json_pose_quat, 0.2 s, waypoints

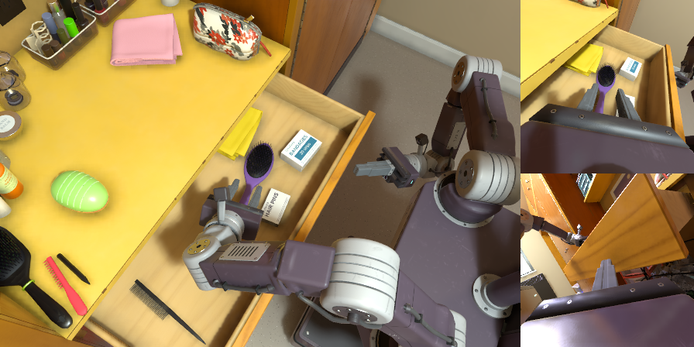R 300 -160 689, 69 68 24, 72 -63 -28, 0. L 494 80 781, 19 -80 -57, -97 -23 1, 40. Camera 321 419 1584, 19 -43 -88, -86 -51 7
{"right": {"position": [0.300, -0.160, 0.689], "rotation": [0.404, -0.599, -0.148, -0.675], "gripper": 0.000}, "left": {"position": [0.494, 0.080, 0.781], "rotation": [0.289, 0.696, -0.549, 0.361], "gripper": 0.040}}

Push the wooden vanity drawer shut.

{"left": {"position": [0.480, 0.091, 0.824], "rotation": [0.290, 0.696, -0.550, 0.360], "gripper": 0.080}}
